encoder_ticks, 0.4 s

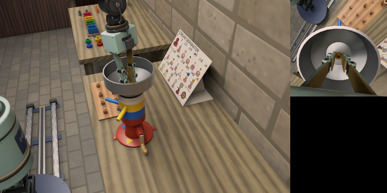R joints 1 24 123 -16 29 -111, 660 -57 310, 8 -13 -99, 84 55 0, 25. Torso joints 161. Camera 487 -977 974, 20 76 -62, 96 -28 -4
2061,2323,3444,1870,2379,788,25,161

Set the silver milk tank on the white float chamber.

2061,2331,3448,1864,2367,794,45,161
